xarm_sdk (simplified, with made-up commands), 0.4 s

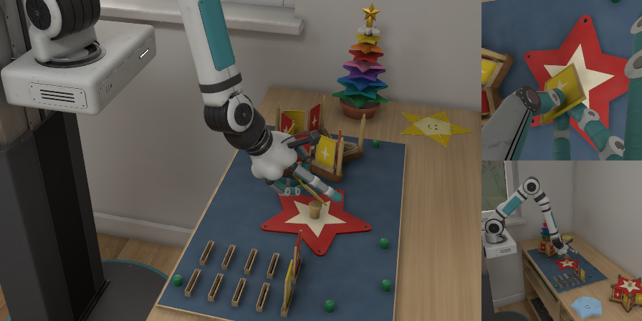R 566 -37 875, 49 39 -78, -61 -48 -63, 4, tips 0 -9 147, 102 -33 138, 7 8 147, -7 8 146, -102 -34 138. Base. Camera 691 -1012 1561, -21 81 -54, 97 25 0
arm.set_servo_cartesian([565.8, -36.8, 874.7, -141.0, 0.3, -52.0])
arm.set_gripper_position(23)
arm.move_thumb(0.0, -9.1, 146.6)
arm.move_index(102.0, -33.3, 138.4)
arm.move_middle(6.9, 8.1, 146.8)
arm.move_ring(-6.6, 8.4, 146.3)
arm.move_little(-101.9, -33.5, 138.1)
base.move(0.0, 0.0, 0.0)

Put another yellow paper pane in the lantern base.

arm.set_servo_cartesian([566.9, -36.8, 899.8, -154.9, 0.2, -52.0])
arm.set_gripper_position(0)
arm.move_thumb(0.0, -6.2, 144.6)
arm.move_index(106.2, -34.6, 134.2)
arm.move_middle(3.9, 5.4, 144.8)
arm.move_ring(-4.2, 6.3, 144.7)
arm.move_little(-102.4, -33.3, 137.7)
